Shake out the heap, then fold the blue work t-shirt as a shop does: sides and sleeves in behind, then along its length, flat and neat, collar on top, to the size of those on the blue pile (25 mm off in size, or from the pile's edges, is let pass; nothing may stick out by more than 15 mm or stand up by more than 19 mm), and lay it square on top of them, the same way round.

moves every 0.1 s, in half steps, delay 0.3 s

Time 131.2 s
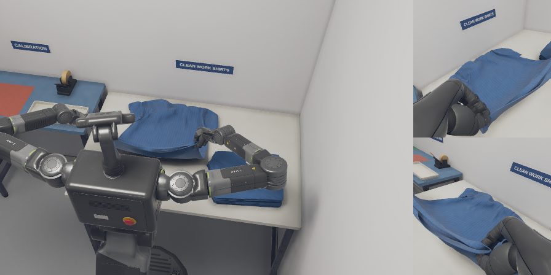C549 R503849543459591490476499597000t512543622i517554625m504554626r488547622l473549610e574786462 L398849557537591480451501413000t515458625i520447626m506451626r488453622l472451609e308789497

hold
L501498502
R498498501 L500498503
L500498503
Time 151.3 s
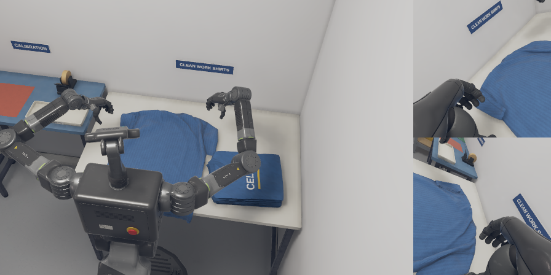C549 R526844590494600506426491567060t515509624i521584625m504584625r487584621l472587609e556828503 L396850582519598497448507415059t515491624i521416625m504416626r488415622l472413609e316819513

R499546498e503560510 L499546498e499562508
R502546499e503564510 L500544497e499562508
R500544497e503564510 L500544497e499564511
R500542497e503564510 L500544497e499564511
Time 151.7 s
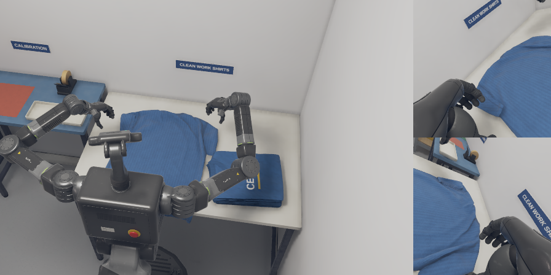C549 R526852590493600505427491567060t515509624i521584625m504584625r487584621l472587609e556838504 L396858582519598497448507415059t515491624i521416625m504416626r488415622l472413609e316830514

R499542496e503564513 L500544497e499566511
R500536497502500499500e501564514 L499538498e500566513
R500528497e503560516 L499528496e501564514
R499514496e500544516 L499514496e503552513
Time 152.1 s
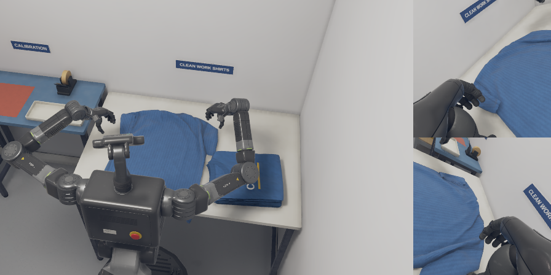C549 R526860590493600505427492567060t515509624i521584625m504584625r487584621l472587609e557850506 L396866582519598497447507415059t515491624i521416625m504416626r488415622l472413609e315842516

R499502496e498524510 L499502496501500502500e505532509
L500496497503500500500
hold
R500502497500500500500
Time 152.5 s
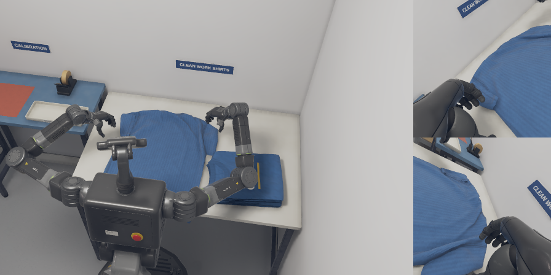C549 R526867590494600505427492567060t515509624i521584625m504584625r487584621l472587609e558862509 L396872582519598497448507415059t515491624i521416625m504416626r488415622l472413609e315853518

hold
Lt500499500i500501500m500501500
R501506504502496499500 L506504511501508502500r500501500l500501500
R503516513503492497500 L515510529507518505500
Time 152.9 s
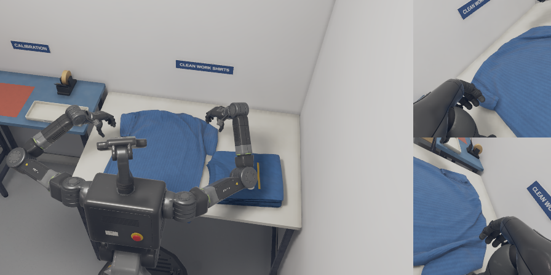C549 R526866589494600506427491567060t515509624i521584625m504584625r487584621l472587609e557862509 L396871582519598498448508415059t515491624i521416625m504416626r488415622l472413609e315855518

R502524522505488496500 L525516547509528508500t500497500i500501500r500502500l500502500
R503528526505488496500 L528520554509532508500t501492500i500504500m500502499r500503500l500502500
R502528524506488495500 L527518553509532508500t500497500i500501500l500502500
R503526523506488495500 L526518551512530508500t500493500i500505500m500504500r500503500l500502500
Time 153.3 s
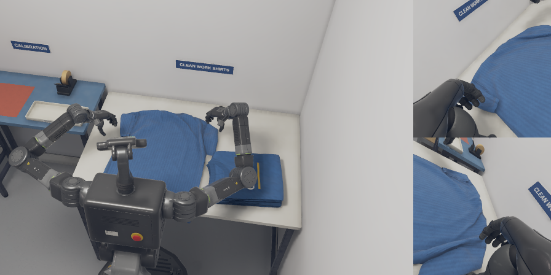C549 R527868591494600507424491565060t515509624i521584625m504584625r487584621l472587609e557862510 L398873585517599499442509419058t515490624i521417625m504417626r488416622l473414609e317856520

R502526522506486495500 L526516551513530507500t500499500i500501500m500500501
R505526522506486495500 L526518551512532508500t500501500m500500501r500501500l500500499
R503526523506486495500 L526518551511532507500i500501500m500502500r500501500l500501500
R505526525506488495500 L526518551511532507500t500501500i500501500m500501500
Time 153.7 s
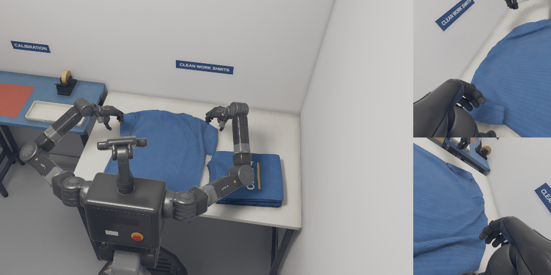C549 R527873596497599510419492558060t515509624i521584625m504584625r487584621l472587609e554864512 L403877596511599502426510434048t515483624i521421625m504419625r488419622l473417609e325859529

R503526523506488495500 L526518551511530507500t500498500m500501499r500502500l500502500
R503526523506488495500 L525518550512532508500t500493499i500503499m500501499r500503500l500503500
R503526523505486493500 L524518552512532508500t500499500i500501500m500501500
R503526523503486495500 L524518552512532508500t500494500i500504500m500503500r500503500l500502500
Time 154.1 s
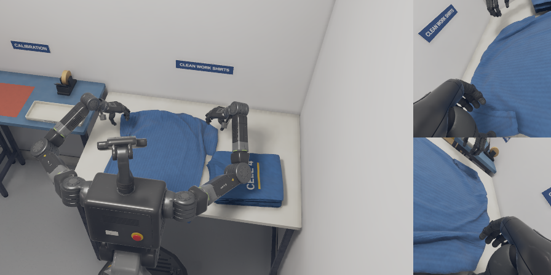C549 R528878601499599513414492551060t515509624i521584625m504584625r487584621l472587609e552864515 L407880605508599506414510450049t515485624i521421625m504420626r488420622l473418609e334861537

R500526523505486496500 L524518552512530508500t500501500i500501500m500502500
R503526523506488495500 L524516552512530508500t500498500i500501500m500501500r500502500l500502500
R503526523506488495500 L525518550512532508500t500493499i500503500m500502500
R503526523506488495500 L526516551512532508500t500500501i500500501m499500500
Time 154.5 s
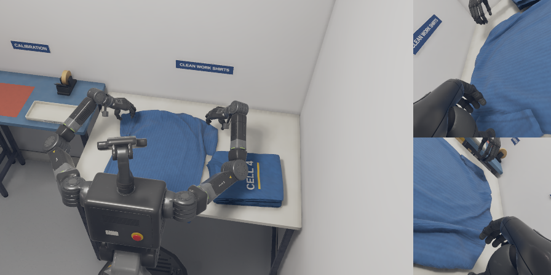C549 R529883606501599516410494543060t515509624i521584625m504584625r487584621l472587609e548864519 L412884616505599512405509469043t515481624i521423625m504422625r488423622l473421609e345861544

R501520517505490496500 L519514536509524505500t500496500i500503500m500502500
L509504518505512503500t500505500i500499500m500502500
L500500503t500503500
Li500499500
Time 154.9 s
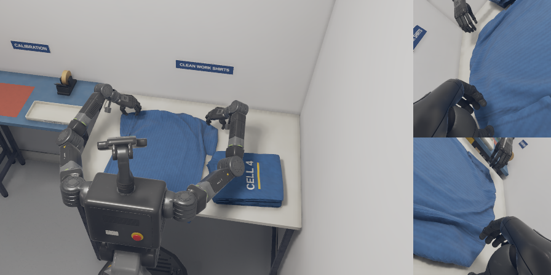C549 R530890611502598520406495534060t515509624i521584625m504584625r487584621l472587609e544863523 L417888627503598519400504493038t515477624i521426626m504424625r488425622l472423609e359859551

hold
hold
hold
L499498496
